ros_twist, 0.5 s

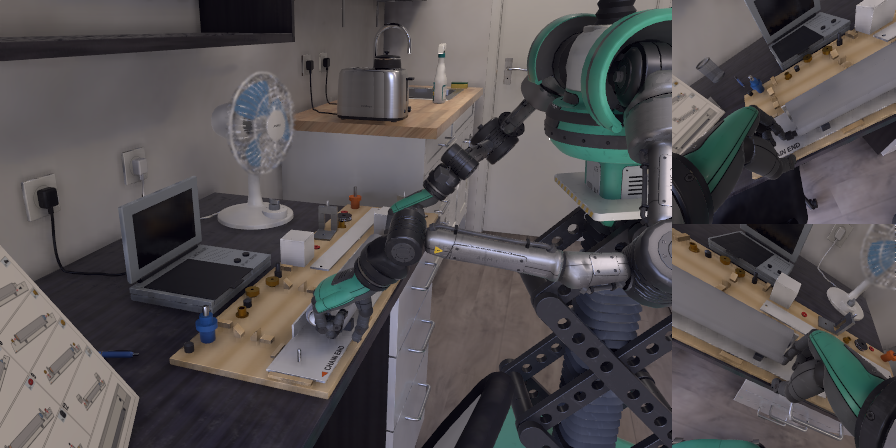R 395 -51 49, 4 19 -98, 97 -25 -1, 14, tips 15 27 124, 14 68 126, 7 44 75, -10 40 66, -22 38 59. L 491 338 55, -5 -18 -98, -97 23 1, 15, tips 15 -27 124, 14 -70 126, 6 -44 74, -10 -40 66, -21 -39 60. Base. Camera 423 1130 511, 10 -94 -33, -99 -10 0

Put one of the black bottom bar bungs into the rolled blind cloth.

right_twist: {linear: {x: 0.000, y: 0.001, z: 0.000}, angular: {x: 0.00, y: 0.00, z: 0.00}}
right_gripper: {position: 0.013}
right_thumb: {thumb_x: 0.000, thumb_y: 0.000, thumb_z: 0.000}
right_index: {index_x: 0.000, index_y: -0.002, index_z: -0.001}
right_middle: {middle_x: 0.000, middle_y: 0.000, middle_z: 0.000}
right_ring: {ring_x: 0.000, ring_y: 0.000, ring_z: 0.000}
right_little: {little_x: 0.000, little_y: 0.000, little_z: 0.000}
left_twist: {linear: {x: -0.004, y: -0.019, z: 0.001}, angular: {x: 0.00, y: 0.00, z: 0.00}}
left_gripper: {position: 0.011}
left_thumb: {thumb_x: 0.000, thumb_y: 0.000, thumb_z: 0.000}
left_index: {index_x: 0.002, index_y: 0.005, index_z: -0.001}
left_middle: {middle_x: 0.000, middle_y: 0.000, middle_z: 0.000}
left_ring: {ring_x: 0.000, ring_y: 0.000, ring_z: 0.000}
left_little: {little_x: 0.000, little_y: 0.000, little_z: 0.000}
cmd_vel: {linear: {x: 0.000, y: 0.000}, angular: {z: 0.000}}
